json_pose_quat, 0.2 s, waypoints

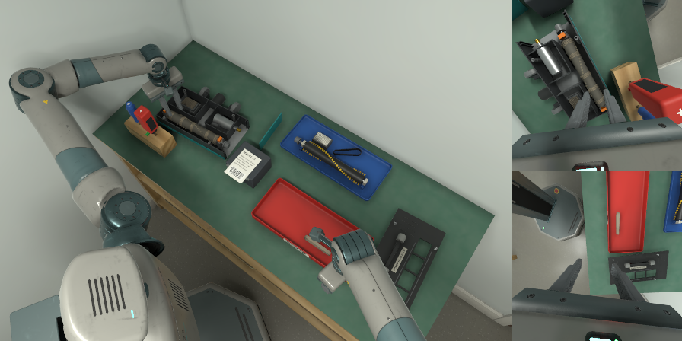R 503 -37 266, 0 0 -100, 94 33 0, 72. L 253 734 138, 0 0 -100, -96 -28 0, 34. Base. Camera 303 -175 1297, 10 43 -89, 93 -36 -7
{"right": {"position": [0.503, -0.037, 0.266], "rotation": [0.000, 0.577, 0.817, 0.000], "gripper": 0.072}, "left": {"position": [0.253, 0.734, 0.138], "rotation": [0.002, 0.800, -0.600, -0.001], "gripper": 0.034}, "base": [0.000, 0.000, 0.000]}

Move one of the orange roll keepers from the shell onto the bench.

{"right": {"position": [0.504, -0.037, 0.266]}, "left": {"position": [0.225, 0.796, 0.126], "rotation": [-0.002, 0.876, -0.483, 0.000]}}
